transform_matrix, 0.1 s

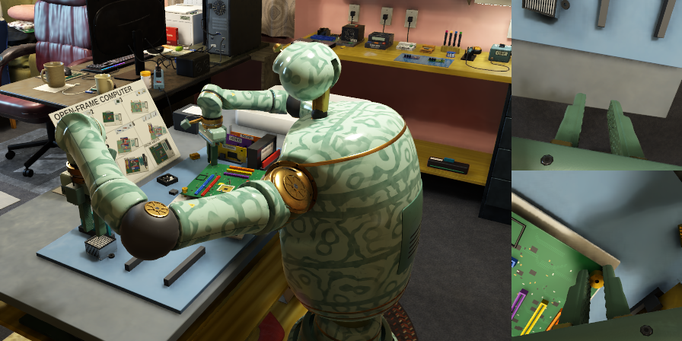R 560 -228 868, 0 1 -100, 83 -56 0, 15. L 437 416 1001, -1 0 -100, -100 6 1, 26. Base. Camera -293 1085 1595, 42 -80 -44, -88 -47 2
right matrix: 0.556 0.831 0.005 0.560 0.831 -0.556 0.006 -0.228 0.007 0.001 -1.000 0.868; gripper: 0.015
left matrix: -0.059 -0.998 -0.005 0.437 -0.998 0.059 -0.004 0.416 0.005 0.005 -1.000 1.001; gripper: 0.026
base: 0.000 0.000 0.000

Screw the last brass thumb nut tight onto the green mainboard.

right matrix: 0.600 0.800 0.009 0.559 0.800 -0.600 0.005 -0.228 0.010 0.004 -1.000 0.868; gripper: 0.011
left matrix: -0.059 -0.998 -0.005 0.437 -0.998 0.059 -0.004 0.417 0.004 0.005 -1.000 1.001
